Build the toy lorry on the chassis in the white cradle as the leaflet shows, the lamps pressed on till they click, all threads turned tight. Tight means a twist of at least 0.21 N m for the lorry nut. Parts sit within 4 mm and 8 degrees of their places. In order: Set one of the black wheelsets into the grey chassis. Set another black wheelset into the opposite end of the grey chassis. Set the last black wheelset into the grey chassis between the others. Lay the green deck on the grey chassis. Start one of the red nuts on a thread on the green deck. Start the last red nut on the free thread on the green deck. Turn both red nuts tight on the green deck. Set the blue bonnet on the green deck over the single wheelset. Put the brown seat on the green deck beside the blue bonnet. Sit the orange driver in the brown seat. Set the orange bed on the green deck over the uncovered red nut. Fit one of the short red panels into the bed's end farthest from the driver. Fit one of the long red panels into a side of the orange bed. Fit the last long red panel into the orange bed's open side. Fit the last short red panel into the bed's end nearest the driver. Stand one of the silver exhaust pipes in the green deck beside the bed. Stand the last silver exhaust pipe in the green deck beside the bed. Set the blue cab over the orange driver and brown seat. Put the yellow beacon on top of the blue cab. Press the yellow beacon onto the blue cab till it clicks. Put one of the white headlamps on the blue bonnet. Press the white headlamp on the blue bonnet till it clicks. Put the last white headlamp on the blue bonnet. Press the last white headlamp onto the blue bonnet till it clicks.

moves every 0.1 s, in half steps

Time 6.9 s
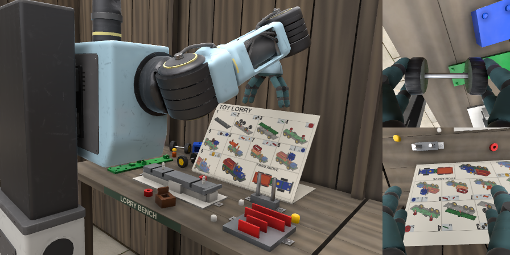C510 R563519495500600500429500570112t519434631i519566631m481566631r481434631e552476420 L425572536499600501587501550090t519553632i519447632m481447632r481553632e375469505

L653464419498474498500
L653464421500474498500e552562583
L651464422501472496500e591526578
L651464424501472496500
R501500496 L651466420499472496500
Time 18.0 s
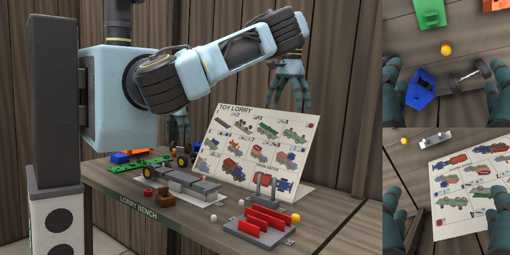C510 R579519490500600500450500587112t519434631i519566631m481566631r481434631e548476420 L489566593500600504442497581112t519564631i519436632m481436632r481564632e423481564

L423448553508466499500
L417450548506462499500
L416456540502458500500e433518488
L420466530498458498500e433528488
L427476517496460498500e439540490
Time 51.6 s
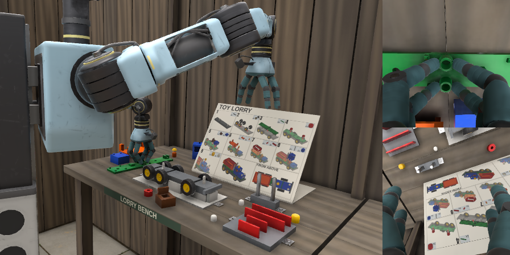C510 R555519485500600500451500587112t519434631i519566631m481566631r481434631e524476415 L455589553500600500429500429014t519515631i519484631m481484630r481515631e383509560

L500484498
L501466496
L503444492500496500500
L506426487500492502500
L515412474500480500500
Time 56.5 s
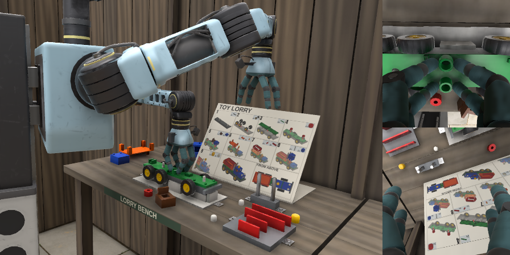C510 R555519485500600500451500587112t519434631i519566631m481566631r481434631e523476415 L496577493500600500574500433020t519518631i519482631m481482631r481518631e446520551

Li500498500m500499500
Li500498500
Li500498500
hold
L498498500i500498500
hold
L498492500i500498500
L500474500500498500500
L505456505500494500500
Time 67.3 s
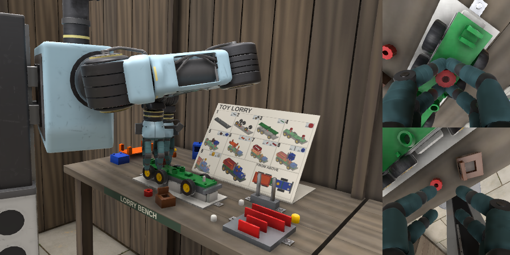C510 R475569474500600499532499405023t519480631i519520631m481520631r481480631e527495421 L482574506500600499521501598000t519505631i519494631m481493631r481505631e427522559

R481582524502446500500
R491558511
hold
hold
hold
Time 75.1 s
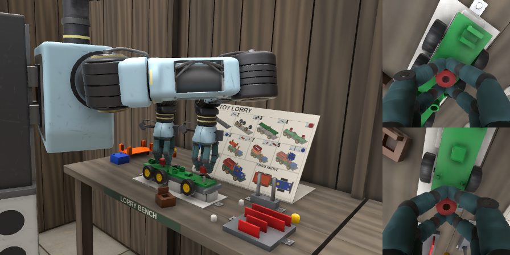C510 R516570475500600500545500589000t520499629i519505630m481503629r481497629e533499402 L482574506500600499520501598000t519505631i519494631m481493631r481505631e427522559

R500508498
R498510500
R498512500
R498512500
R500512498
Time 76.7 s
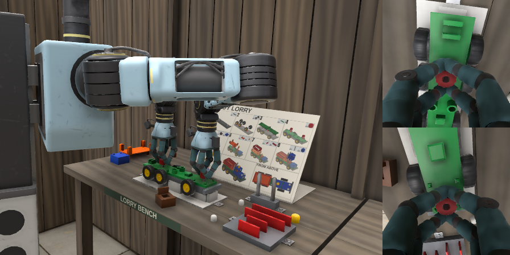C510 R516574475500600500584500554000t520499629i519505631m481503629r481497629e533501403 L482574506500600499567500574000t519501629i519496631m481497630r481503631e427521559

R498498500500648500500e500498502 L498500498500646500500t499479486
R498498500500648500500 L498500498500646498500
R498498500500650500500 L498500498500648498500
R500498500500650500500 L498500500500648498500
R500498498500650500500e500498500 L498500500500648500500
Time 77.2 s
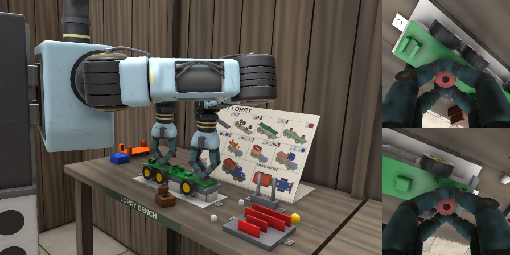C510 R516574475500600500589500454000t520499629i519506631m481503629r481497629e533501403 L482574506500600500598500481000t519501628i519495632m481497630r481503631e428519560

R500498498500648500500 L498500500500646500500i500537470
R500498498500648500500 L500500500500646500500
R500498498500650500500i500464472e500494502 L500500500500646498500e504484502
R500498498500650500500t499522485 L498500500500646498500
R500498498500650500500 L498498500500648500500
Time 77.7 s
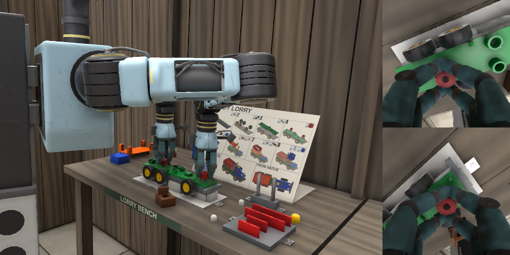C510 R516574475500600500505500400000t520499629i519508632m481502629r481497630e533500403 L482574506500600500534500406000t519500628i519494632m481497630r481503631e429516560

R500498498500650500500i500463471 L498500500500648500500
R500498498500648500500t499520486 L500500500500648500500t499481488i500538469
R498498498500648500500 L498500500498646500500
R498498498500648500500t498521486e500496502 L498500500500646500500
R498498498500650500500 L498500500500646500500
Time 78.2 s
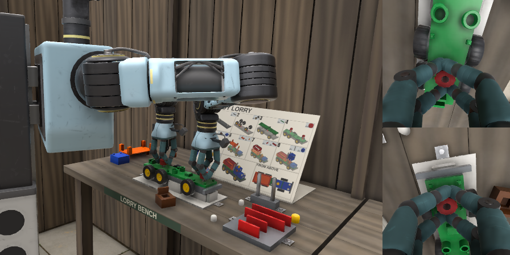C510 R516574475500600501416500445000t520500628i519508632m481503629r481496630e533500403 L482574506500600500437500422000t520500627i519492633m481497629r481504631e429514560

R498498500500650500500r500533474 L500500500500648498500
R498498500500650500500 L500500498498648500500
R498498500500648500500e500498502 L500500498498648500500
R498498500500648500500t498520486 L500500498500646500500r500463469
R498498500500642500500t498521486 L498498498500638500500
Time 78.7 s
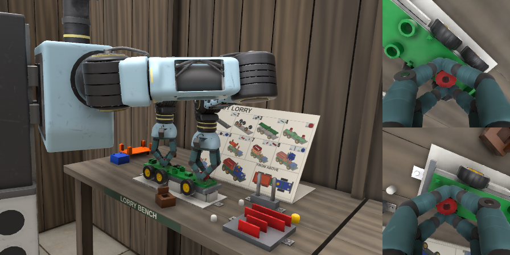C510 R516574475500600500411500545000t520500628i519508632m481502629r481496630e533500403 L482575506500600500401500515000t520499627i519492633m481499629r481505632e429513561

R498498500500604500500t498520486 L499498496500600500500m500530476r500462469e504486502
Re500498500 L499498496500558500500
Rt499521486
Rt499520486 L498498498
Rt499521486r500534473
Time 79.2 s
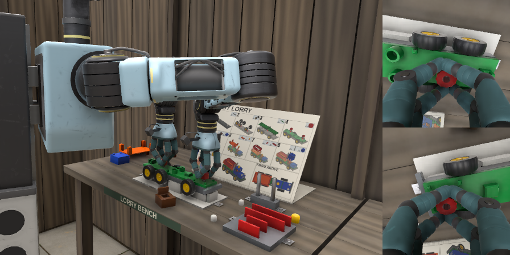C510 R516575475500600500440500580000t520500628i519508632m481501628r481495631e533500403 L482575506500600500417500556000t520499627i519492633m481499628r481507633e430511561

Rt498521486
R498496500502492500500t499518488i500465474m500473480r500531476 L498498498500490500500t499484490i500537472m500527480r500463472
R498496500500478500500t499506496i500479487m500487492r500517488 L498498498500476500500t499496497i500522486m500513492r500479486
R498496498500446500500t499491502i500498497m500507502r500498498 L498498498500446500500t499510502i500501496m500494501r500499496
R498496498500408500500t499485504i500507500m500514504r500492500 L498496498500408500500t499515504i500494499m500486504r500509499
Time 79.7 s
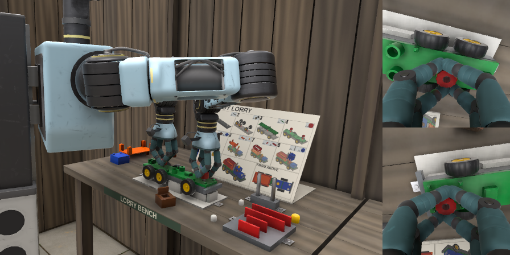C510 R516574476500600500431500572000t520500628i519506630m481501627r481494630e533500403 L482575506500600500411500546000t519501627i519494631m481499628r481506632e430511561

R498496498500376500500t499485504i500509501m500514504r500492501 L498496500500376500500t499514504i500491500m500487503
R498498498500360500500t499488502i500508501m500513503r500492501e500498498 L498498500500358500500t499511503i500490501m500488503r500509501
R498500498500352500500t499494500i500504500 L500500500500352500500t500504501i500493500m500494501r500504500
R498500498500350500500t499499500i500501500m500502500r500499500 L500500500500350500500t500501500i500498500m500498500r500501500
R498498498500348500500t500502500 L498500498500350500500t500498500i500501500
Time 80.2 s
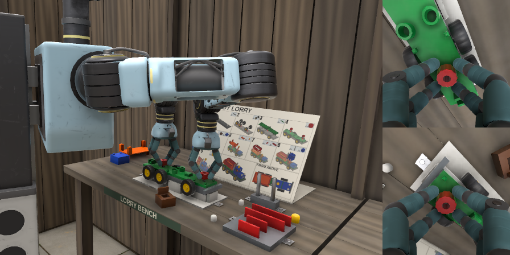C510 R516574475500600500401500487016t519483631i519515631m481516631r481485631e533500403 L482574506500600500411500455017t519516632i519484631m481485631r481515631e429513561

R498498498500348500500 L498498498500350500500
R498500498500350498500m500499500 L498498498500350500500
R498500500500350498500e499498504 L498498498500348500500e500506498
R498500500500350500500 L498500500502348500500
R498498500500348500500 L498500500502348500500
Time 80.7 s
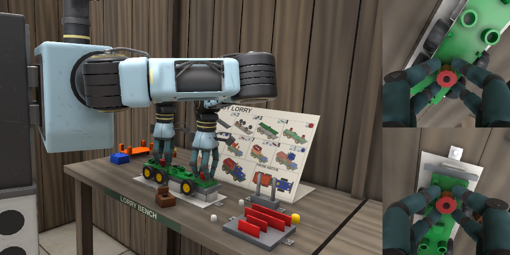C510 R516574475500600500463500407013t519485631i519515631m481515631r481486631e533500403 L482574506500600499496499400013t518514632i519485631m481485631r481515631e428515560

R500498498500350500500 L498500498500350500500
R500498498500350500500 L498498498500350500500
R498500498500350500500 L498498498500350500500
R498500498500348500500e500500500 L498500498500348502500
R498500498500348500500 L498500498500348502500e502506498
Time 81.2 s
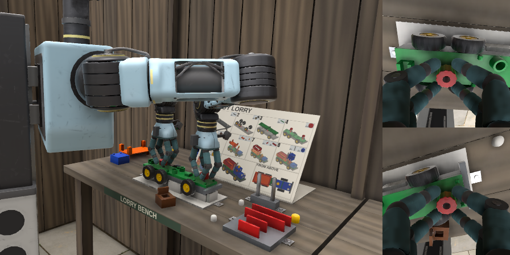C510 R516574475500600500563500422013t519485631i519515631m481515631r481486631e533501403 L482574506500600500585500447013t518514632i519485631m481485631r481515631e428518560

R498498498500348500500 L500500498500350500500
R498498500500350500500 L500498498502350500500
R498498500500350500500 L500498498502350500500
R500500498500350500500 L498498498500348500500
R500500498500350500500e500498500 L498500500500348500500
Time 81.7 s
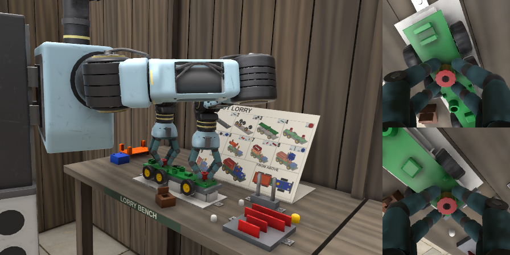C510 R516574475500600500599500517013t519485631i519515631m481515631r481486631e533501403 L482574506500600500587500549013t518514632i519485631m481485631r481515631e428520560

R498500498500350500500 L498500500500350500500
R498498498500348500500 L498500498500350502500
R498498500500348500500 L498500498500350502500
R498498498500348500500 L498500498500348502500
R498500498500374500500 L500498498500374500500
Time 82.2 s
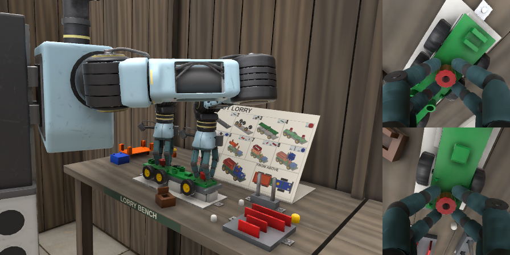C510 R516574475500600500533499594013t519485631i519515631m481515631r481486631e533501403 L482574506500600500500500600013t518514632i519485631m481485631r481515631e427524559

R498500498500420500500 L498498500500420500500
L498498500500462500500
hold
hold
hold
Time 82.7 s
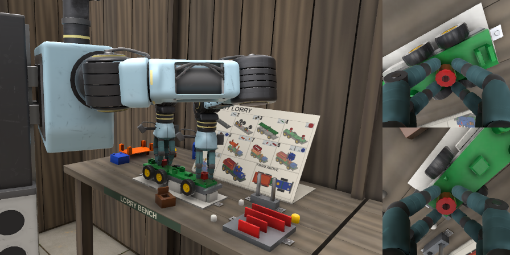C510 R516574475500600501499499600013t519485631i519515631m481515631r481486631e533501403 L482574506500600499465501594013t518514632i519485631m481485631r481515631e427525559

R500498498500516500500t500506500i500495500m500495500r500504500 L500500498500516500500t500494499i500505500m500505500r500495500e504494501
R500498498500536500500 L500500498502536500500
R500498498500574500500t500506500i500495500m500495500r500504500e500496502 L498500498502576498500t500494500i500505500m500505500r500495500
R498500500500610500500t500506500i500495500m500495500r500504500 L498498498500610498500t500495500i500505500m500505500r500495500
R498500500500634500500t500505500i500495500m500495500r500504500 L498500498500634500500t500495500i500505500m500505500r500495500
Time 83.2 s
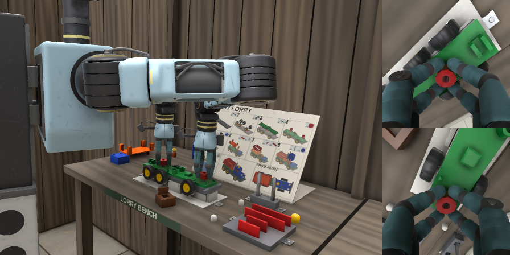C510 R516574475500600500532500595001t519492632i519510631m481510631r481490631e533501403 L482574506500600500499500600002t519508631i519490631m481490631r481510631e427523559

R498500500500646500500t500501499i500495500m500495500r500504500e499498504 L500500498500646500500t500499499i500502499m500501499r500499499
R500500498500650500500t500500499m500500499r500505500 L500500498500650500500t500491495i500515492m500514493r500484492
R498500498500650500500t500507497i500492496m500491496r500507497 L500500500500650500500t500480488i500530481m500528482r500471481
R498500498500650500500t500518491i500479488m500477487r500521488 L500498500500650500500t500475484i500537472m500535473r500463472
R498500500500650500500t500526484i500467475m500465475r500533476e500496502 L498498498500650498500i500536473m500534474r500465473e504482502
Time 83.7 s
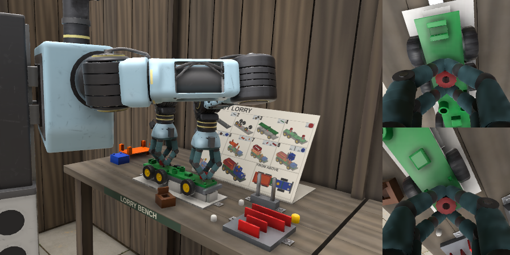C510 R516574475500600500598500521000t519494631i519506631m481506631r481494630e533501403 L482575506500600500585500552000t519501628i519495630m481497629r481504630e428521559

R498500500500652498500t499527482i500465472m500464472r500534473 L498498498500652498500i500534474m500531476
R498498500500652498500t499526483r500533474 L498498498500652500500t499480487
R498498500500652498500t499525484m500467474r500530477 L498498498500652500500i500535473
R498498500502650498500 L498498498500650500500
R498498498502650500500 L498498498500650500500
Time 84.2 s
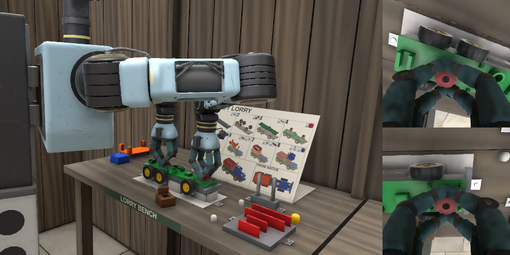C510 R516574475500600500566500425000t519496630i519505630m481505630r481497628e533501403 L482575506500600500587500451000t520500628i519494631m481498628r481505630e428518560

R498498498502650500500e500498498 L498498498500650500500
R500498498500652500500 L498498498500652500500
R500498498500652500500m500466473 L498500498498652500500
R498498500500652500500 L498500498498652500500i500537471e502484502
R498498500500650500500 L498500500500650500500
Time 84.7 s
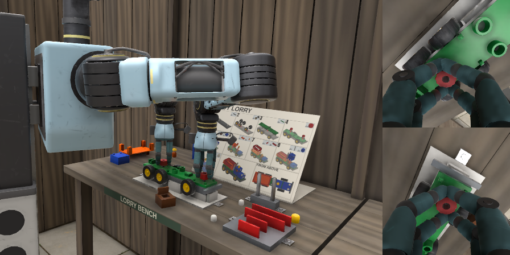C510 R516575475500600500467500406000t519496630i519505630m481505631r481498628e533501403 L482575506500600500499500400000t520499627i519493631m481499628r481506631e429516560

R498498500500650500500e500496502 L500498500500650500500
R498498498500650500500 L500500500500650500500
R498498498500652500500 L500500498500652500500r500464472
R498500498500652500500 L498500498500652500500
R498498500500652500500e500498502 L498498498500652500500r500463471
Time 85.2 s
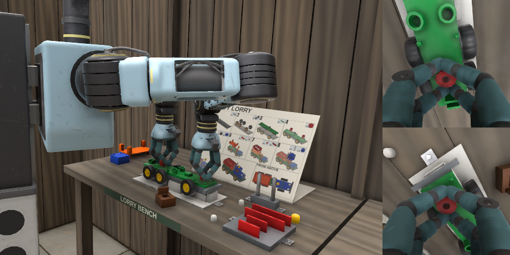C510 R516575475500600500401500483000t519496630i519505630m481505631r481499628e533500403 L482575506500600500413500452000t520499627i519491632m481500627r481506631e429513560

R498498500500652500500 L498498498500650500500m500527478
R498498500500650500500 L498498498500650500500
R498498500500642500500e500496502 L498500498500644500500
R498498500500604500500 L500498498500604500500
Rr500527479 L500498498500560500500m500527479
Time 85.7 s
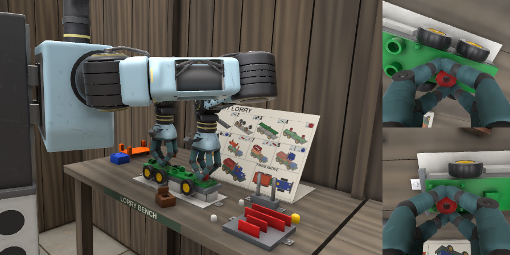C510 R516575475500600500432500573000t519496630i519505630m481506631r481500627e533500403 L482575506500600500412500547000t520499627i519491632m481501627r481508632e429512561

R498498500500524500500
Rm500464471
hold
hold
R498498500500484500500t499522486i500469476m500465474r500524482 L498498498500482500500t499485491i500535474m500524483r500464474
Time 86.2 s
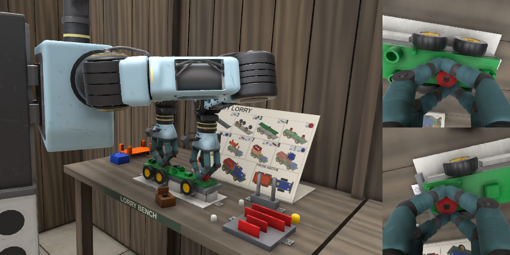C510 R516575475500600500440500580000t519496630i519505630m481508632r481500627e533500403 L482575506500600500417500556000t520499627i519491632m481501627r481508632e429511560

R498498500500462500500t499510494i500483489m500480487r500510494 L498498498500462500500t499497498i500521487m500510494r500479487
R498498500500424500500t499495500i500502499m500499497r500492502 L498498498500424500500t499511503i500502497m500492503r500498497
R498496500500388500500t499490501i500509501m500507499r500486504 L498498498500390500500t499515504i500494499m500485504r500506499
R498496498500364500500r500486504 L498498498500364500500t499515504m500485504e500506500
R498498498500354500500t500493501i500508501m500510502r500488503e500500498 L498500498500354500500t499511503i500490502m500486504r500509501
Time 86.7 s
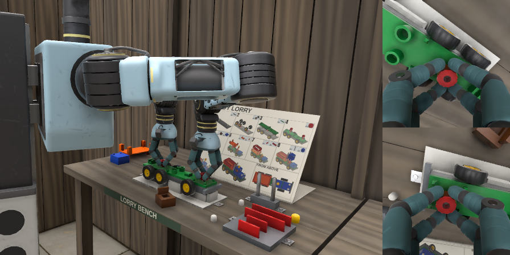C510 R516575476500600500408500538008t519488631i519512631m481511630r481489630e533500403 L482575506500600500400500506007t519512631i519489630m481490630r481511631e429513560

R498500498500350500500i500504500m500504501r500495501 L498500500500350500500t499504501i500496501m500493502
R498500498500350500500t500499500i500501500r500499500 L498500500500350500500t500499500i500499500m500498500r500502500
R498500498500348500500 L498500500500348500500
R498500498500350500500t500501500 L498498498500348500500r500499500
R500498498500350500500e500498498 L498498498500348500500m500501500
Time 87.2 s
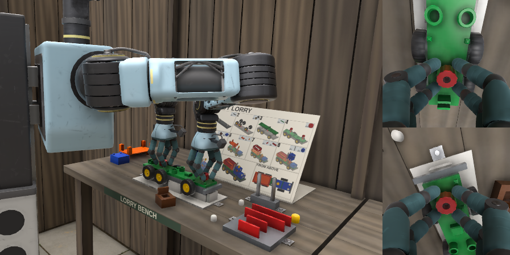C510 R516575475500600500421500438014t519485631i519515631m481515631r481485631e533501403 L482575506500600500446500416013t519515631i519485631m481485631r481516631e429515560

R500498498500350500500 L500498498502350500500e502508498
R498498500500348500500 L500500500502350500500
R498500500500348500500 L498500500502350500500
R498500498500348500500 L498500498500348500500
R498500498500350500500 L498498498500348500500
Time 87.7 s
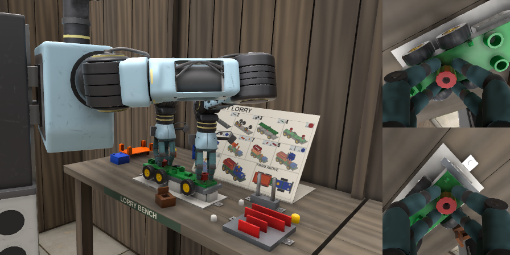C510 R516575475500600500516500401013t519486631i519515631m481515631r481485631e533501403 L482575506500600500547500412013t519514631i519485631m481485631r481515631e429517560

R498498498500350500500 L498498498500348500500e500508498
R498498498500350500500 L498498498500350500500
R500498498500348500500e500498498 L498500498500350500500
R500498500500348502500 L498500498500350500500
R498498500500350502500 L498500500502348500500
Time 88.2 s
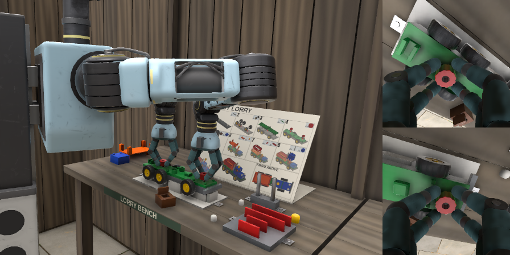C510 R516575475500600500594500465013t519486631i519515631m481515631r481485631e533501403 L482575506500600499600500498013t519514631i519485631m481485631r481515631e428519560

R498500500500350500500 L500498500502348500500
R498500498500350500500 L498500498500348500500
R498500498500348500500m500499500e500498500 L500498498500350500500
R498498498500348500500 L498500498500350500500
R498498498500348500500 L500498498500350500500e500510498
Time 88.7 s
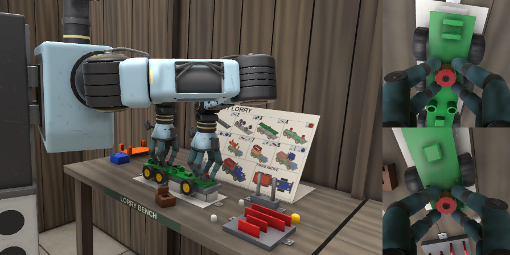C510 R516575475500600500576500565013t519486631i519515631m481515631r481485631e533501403 L482575506500600500550500586013t519514631i519485631m481485631r481515631e427523559

R500498498500350500500 L498500498500348500500
R500500498500358500500 L498498498500356500500
R498500500500396500500 L498498498500396500500
R498500500 L498500500500442500500
hold
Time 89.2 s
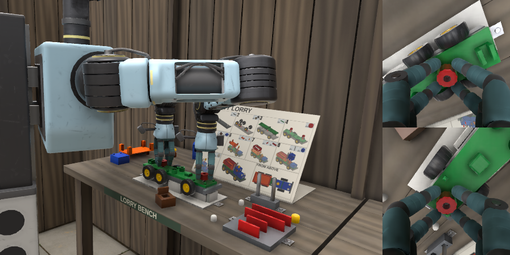C510 R516575475500600500501500600013t519486631i519515631m481514631r481485631e533501403 L482575506500600500468500595013t519514631i519485631m481485631r481515631e427525559

hold
hold
hold
R498498498500514500500t500505500i500495500m500494500r500505500 L498498498500516500500t500494500i500505500m500505500r500495500
R498498498500536500500 L498498498500536500500
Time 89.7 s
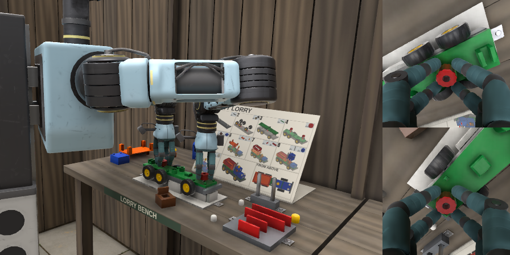C510 R516575475500600500500500600011t519487631i519514631m481513631r481486631e533502403 L482575506500600500466500594011t519513631i519486631m481486631r481514631e427525559

R498498498500574500500t500505500i500495500r500505500e500496502 L498498498500574500500t500494500i500505500m500505500r500494500
R498500498500610500500t500506500i500495500m500494500r500505500 L500500498500610500500t500500499i500505500m500505500r500494500
R500500498500634500500t500505500i500495500m500497500r500502500 L500500498500636500500i500502500m500505500r500494500
R500500498500646500500t500505497i500492496m500491495r500508496 L500500498500646500500t500498499m500501499r500498499
R500500498500650500500t500513492i500479488m500477487r500521488e500498500 L498500498500650500500t500488495i500515492m500514492r500486492
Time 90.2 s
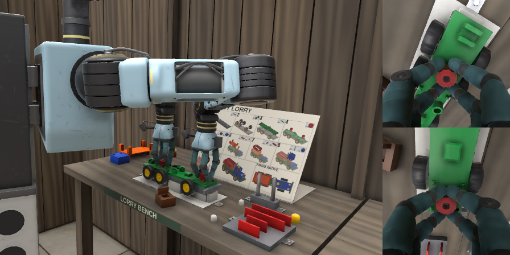C510 R516575475500600500566500575000t519493631i519507631m481507631r481492631e533501403 L482575506500600500538500593003t519510631i519491631m481493631r481507632e427523559

R498500498500650500500t500524484i500466475m500464474r500534476 L498500498500650500500t500479489i500529482m500527482r500473481
R498498498500650498500t500526484i500465473m500464472r500535474 L498500498500650500500t500475485i500535473m500534474r500465473e503480504
R498498500500650498500t499523486i500468476m500467474r500532477 L498498498500650500500t499478486
R498498500500652498500m500466473 L498498498500652498500t499481488i500532475
R498498500502652500500i500468475r500531477 L498496498500652500500m500529477
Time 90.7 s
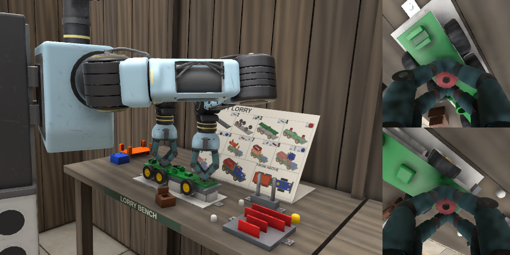C510 R516575475500600499598500480000t520496629i519503629m481504630r481498628e533501403 L482575506500600500599500513000t519501627i519495629m481498628r481505630e428520560

R498498498502652500500e500496498 L498498498500652500500
R498498498500652500500 L500498498500650500500
R498498498500650498500t499523485 L500498498500650500500
R498498500500650498500 L498498500500650500500
R498498500500650498500 L498498500498652500500
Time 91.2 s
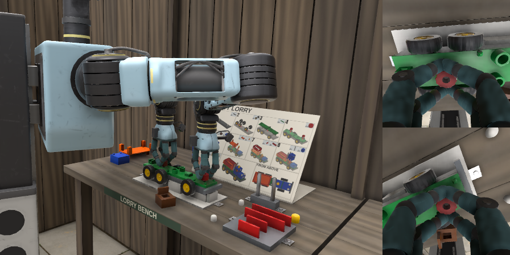C510 R516575475500600500530500405000t520496629i519503629m481505631r481499628e533501403 L482576506499600500560501420000t519500627i519494630m481498628r481506630e429517560

R498498498500652500500 L498498500498652500500
R498498498500652500500e500498500 L498498498498652500500
R498498498500652500500m500464471r500529477 L498498498500650498500m500527479
R498498500500650498500 L498498498500650498500i500535473
R498498500500650498500 L498498498500650500500e504484502
